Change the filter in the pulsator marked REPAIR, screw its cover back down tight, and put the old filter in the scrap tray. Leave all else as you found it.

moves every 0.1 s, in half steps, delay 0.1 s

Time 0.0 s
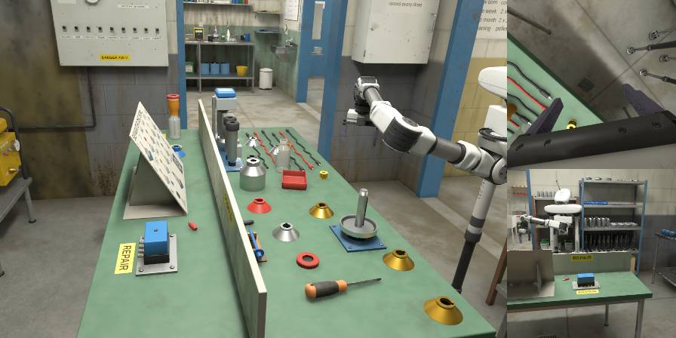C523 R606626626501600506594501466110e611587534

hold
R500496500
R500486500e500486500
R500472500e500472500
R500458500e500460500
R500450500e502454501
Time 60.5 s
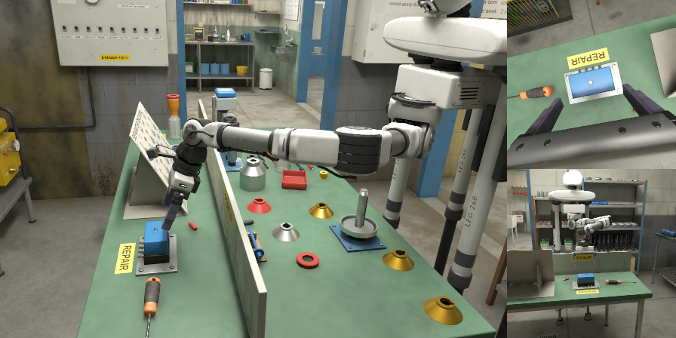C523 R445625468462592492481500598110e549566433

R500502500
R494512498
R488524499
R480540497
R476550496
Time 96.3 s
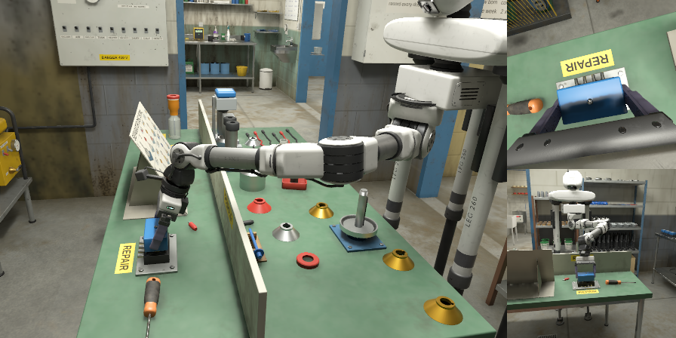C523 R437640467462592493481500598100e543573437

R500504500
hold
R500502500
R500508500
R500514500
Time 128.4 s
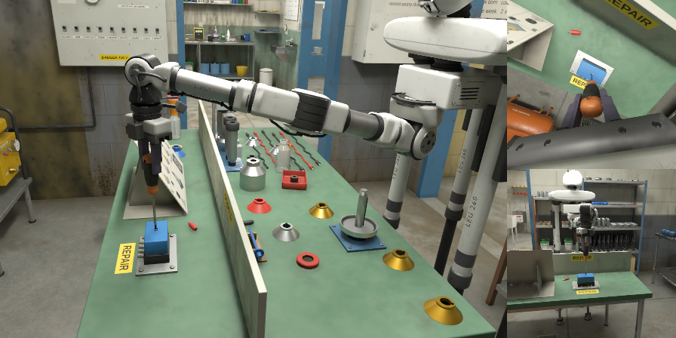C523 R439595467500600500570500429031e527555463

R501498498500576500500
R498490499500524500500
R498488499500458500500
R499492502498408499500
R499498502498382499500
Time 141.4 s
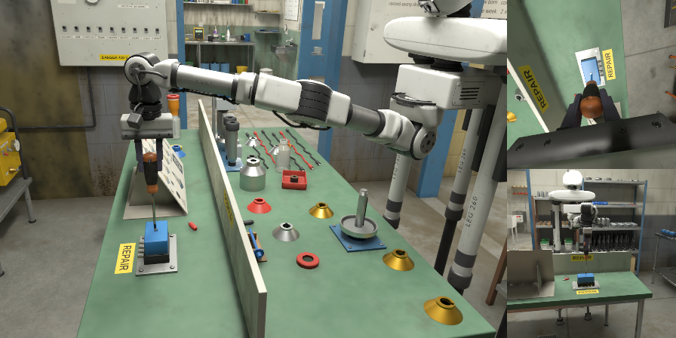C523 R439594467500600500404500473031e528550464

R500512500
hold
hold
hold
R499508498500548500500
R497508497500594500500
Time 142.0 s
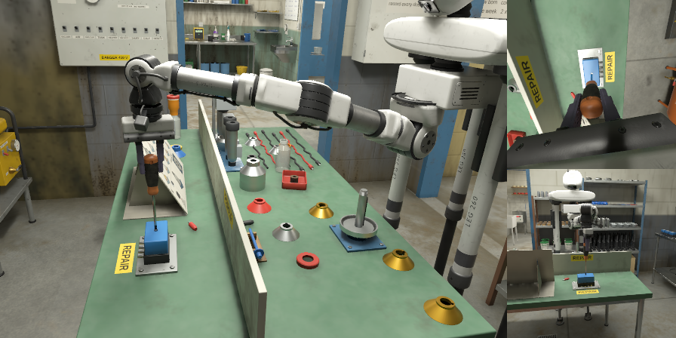C523 R439595467500600500406500467031e528551464

R497508497500618500500
R496508499500620500500
R498508499500620500500
R498508499500620500500
R498508499502622501500
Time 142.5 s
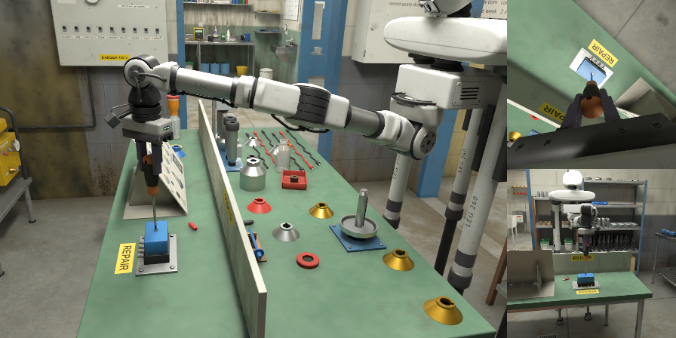C523 R439595467500600500418500557031e527552464

R496508499502622501500
R498508499502620501500
R498508501500620500500
R498506501500620500500
R498506499502622501500
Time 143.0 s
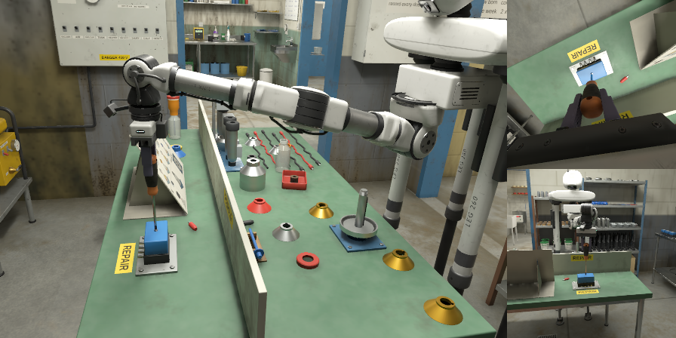C523 R438595467501600501509499600031e527554465

R498506499502622501500
R500506500502620501500
R500506500499620502500
R500506500502620501500
R500506500502622501500
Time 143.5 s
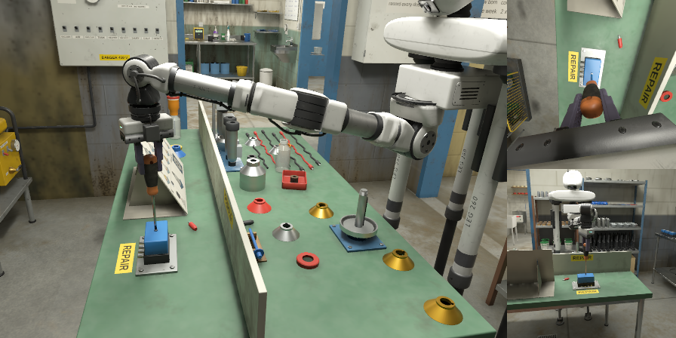C523 R438595467501600500591499542031e527555464

R500506500500614500500
R500506500500576500500
R500506500500534500500
hold
hold
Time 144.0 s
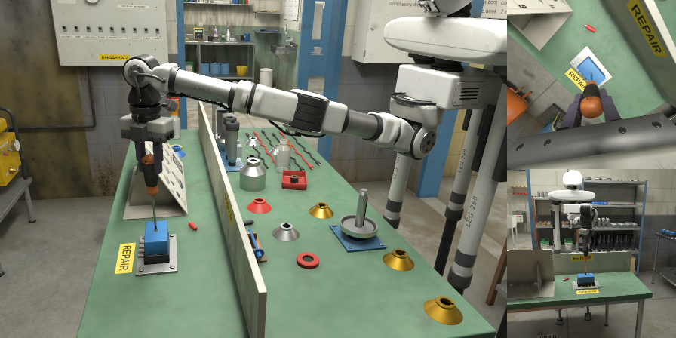C523 R439595467501600500596499470031e527555464

R498508499500546500500
R500508500500586500500
R501508498500606500500
R501508498500600500500
R500508500500568500500
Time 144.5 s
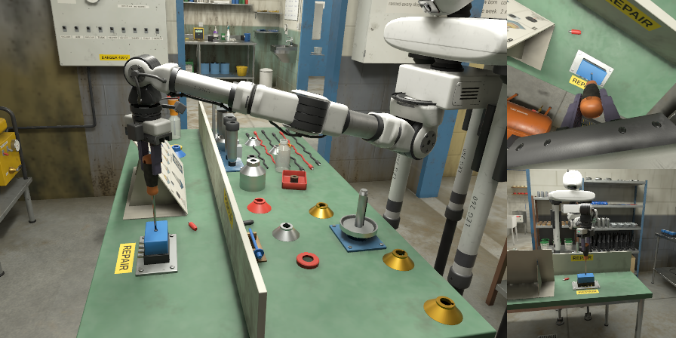C523 R439595467501600500579500439031e527556463

R500508500500532500500
hold
hold
R500490500501508498505
R502474499
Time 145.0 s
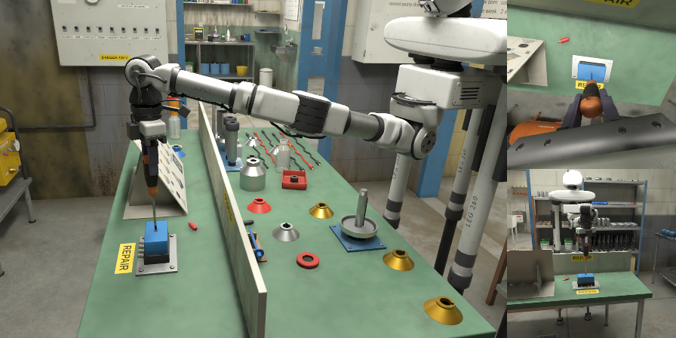C523 R439595467500600500552500415031e527556463

R515458498500504500500
R533436494498498506500
R557402486497486512500e560438439
R568408485498470516500
R570416479499458518500
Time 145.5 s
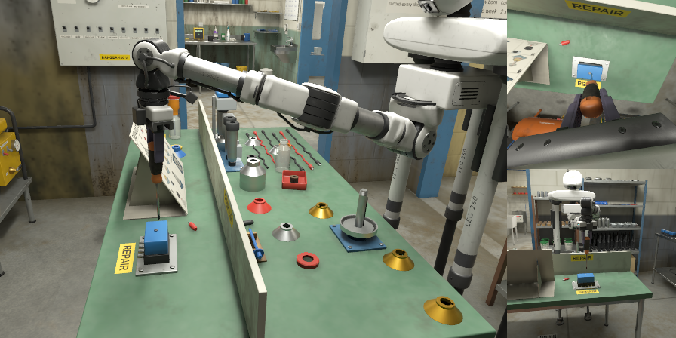C523 R444584466496600499555502416031e533549456

R576414479500452523500
R589416478502444525500e604466426
R597424476505438526500e599494425
R601438471507432527500e605500431
R607452470509430527500e610502438
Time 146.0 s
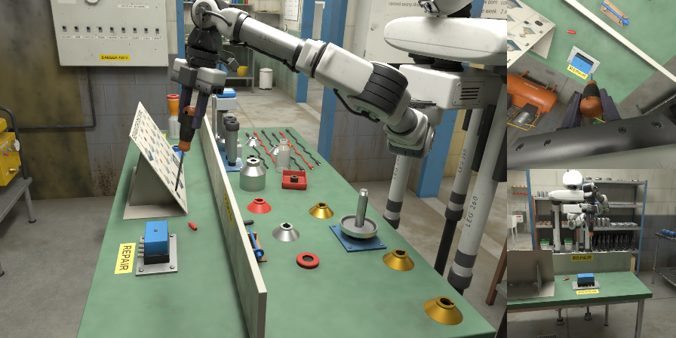C523 R465562460476597493584517448031e559538437

R615462471512426526500e610510444
R620474468516424525500e616510452
R621488466519422522500e623506464
R622500468522420518500e625504475
R624512469524420512500e620508484
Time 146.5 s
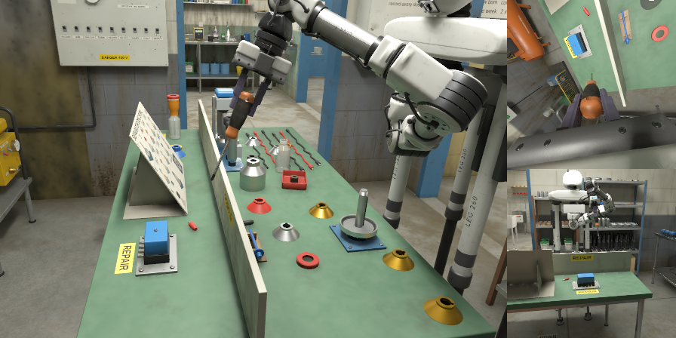C523 R494553452462591483591540511031e589539424

R626524469525420509500e616510491
R624538471527420501500
R623550473527420493500
R616564477527420484500
R611576480527422476500
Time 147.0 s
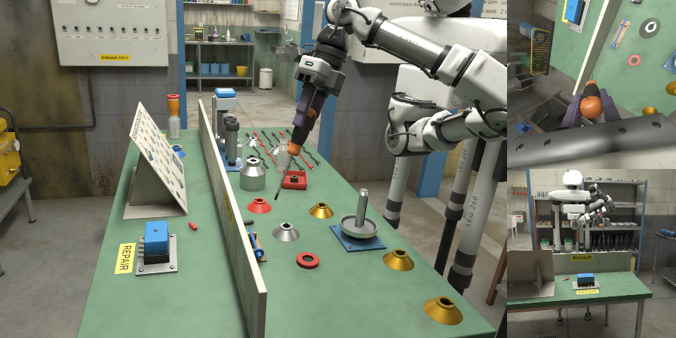C523 R526560445471593478557535574031e618541422

R602590483527424468500
R595598486525428461500
R583604491522434454500e520510501
R574608495522440450500e498520491
R563612496521448445500e479522484
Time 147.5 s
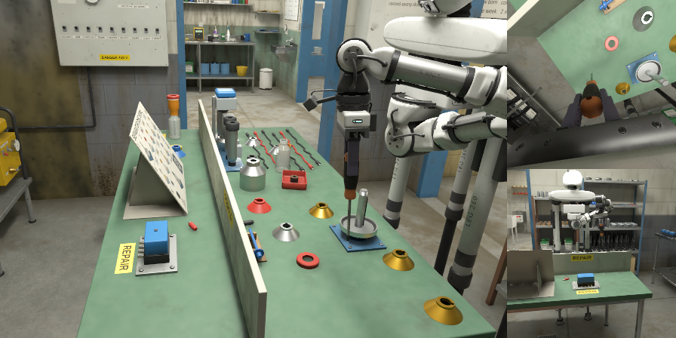C523 R552583441512599492503507600031e632542425

R551610495516456446500e466524479
R526604495511470457500e455530474
R500598494508482471500
R480584491504492486500
R470570488500496500500
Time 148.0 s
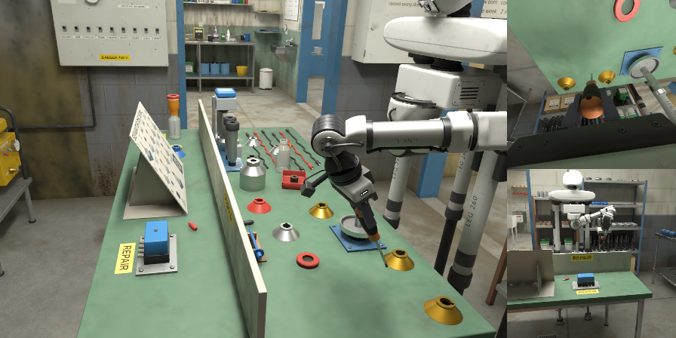C523 R562611439549586516469500595031e622550419

R457560484492500521500
R445556481488500536500
R441560482484500545505
R445564481483500549500
R451566483483500549500
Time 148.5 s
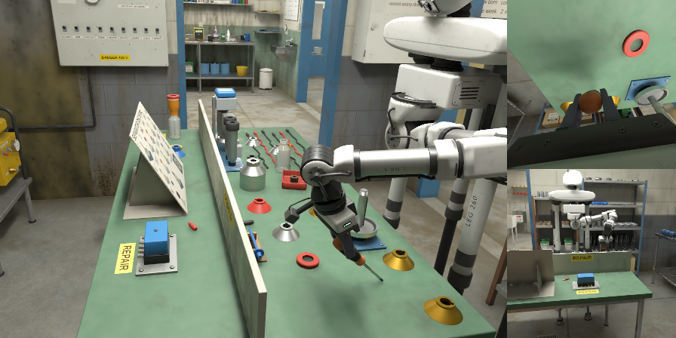C523 R550628435533594511468500595032e620559416

R457568484485500548500
R464566488486500546500
R471562492487500542500
R481554495488502536500
R486544496490500528500
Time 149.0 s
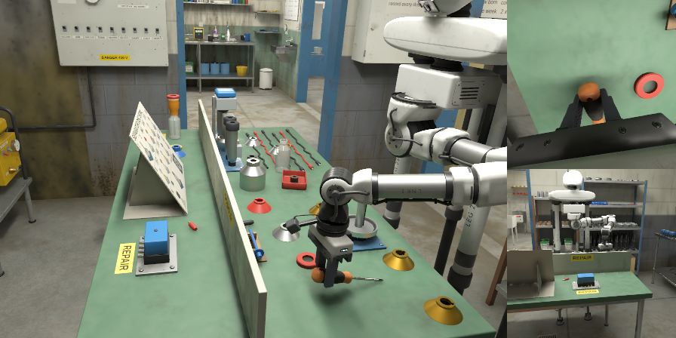C523 R540645432495600498468500595032e631572417

R492532498492500523500
R494524498493498517520
R498514499
hold
hold
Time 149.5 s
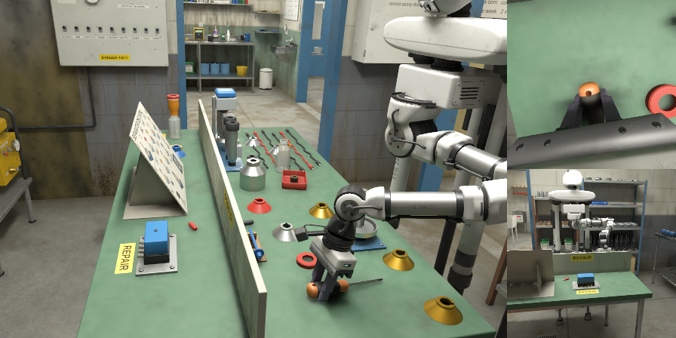C523 R538653431478597492467500594032e639580419

R500502500
hold
hold
hold
hold
